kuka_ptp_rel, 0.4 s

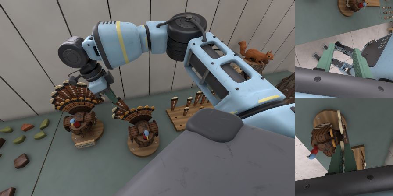R joints 130 23 -108 86 107 -102 -7, 498 -172 272, -14 -30 -94, 91 -41 0, 5. L joints 79 73 -21 123 -47 90 12, 329 257 410, 0 -70 -71, -72 -49 48, 37. Torso joints 460. Base. Head -40 42. Camera 145 -54 584, 57 -48 -66, -64 -77 0

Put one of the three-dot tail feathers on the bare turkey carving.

R: PTP_REL {A1 -0.59, A2 0.87, A3 -0.28, A4 1.08, A5 -0.71, A6 0.64, A7 0.24}
R: GRIP(0.0)
